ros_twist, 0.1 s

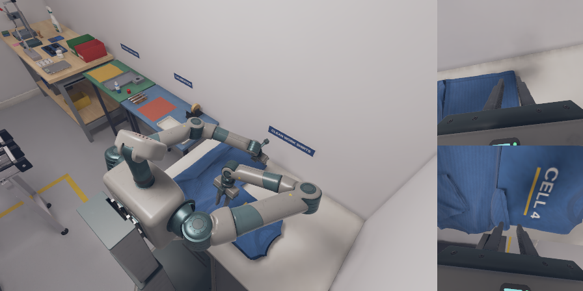R 330 -126 153, -25 1 -97, -4 -100 0, 37. L 763 -100 90, 47 -3 -88, -7 -100 0, 34. Base. Camera -131 -508 1276, 51 44 -74, 66 -76 0

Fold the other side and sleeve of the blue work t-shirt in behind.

right_twist: {linear: {x: 0.002, y: 0.036, z: -0.108}, angular: {x: 0.02, y: -0.08, z: 0.38}}
right_gripper: {position: 0.037}
left_twist: {linear: {x: 0.062, y: -0.031, z: -0.078}, angular: {x: 0.00, y: 0.00, z: 0.00}}
left_gripper: {position: 0.034}
cmd_vel: {linear: {x: 0.000, y: 0.000}, angular: {z: 0.00}}
